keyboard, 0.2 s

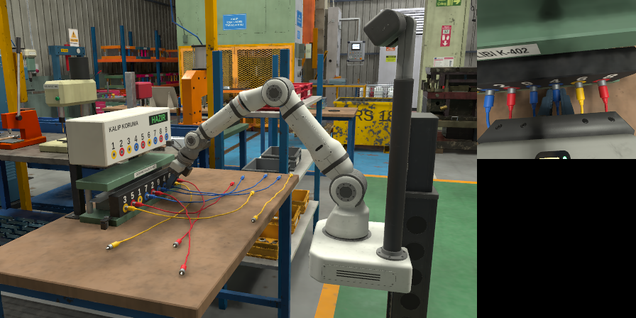R -280 464 1624, -52 84 17, 32 0 95, 14. Base. Camera 1381, 0 22 98, 100 1 0

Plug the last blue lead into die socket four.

> r1 z12
